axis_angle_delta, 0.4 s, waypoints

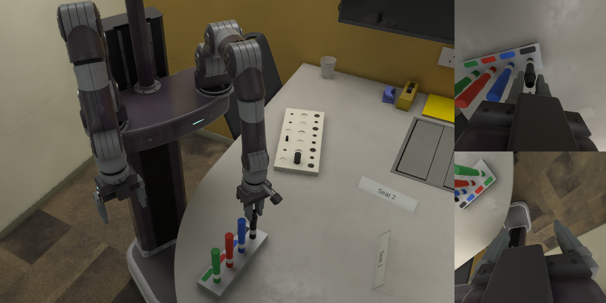R 342 -264 318, 0 0 -100, 0 -100 0, 94. L 418 101 145, 0 0 -100, 3 100 0, 27. Base. Camera 1148 -443 1184, -64 40 -65, 54 84 -1

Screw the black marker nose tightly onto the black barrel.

right position: 0.0 0.0 0.0; rotation: -0.95 -0.30 -0.05 0.1
left position: 0.0 0.0 0.1; rotation: -0.01 0.00 1.00 43.1
base: 0.0 0.0 0.0
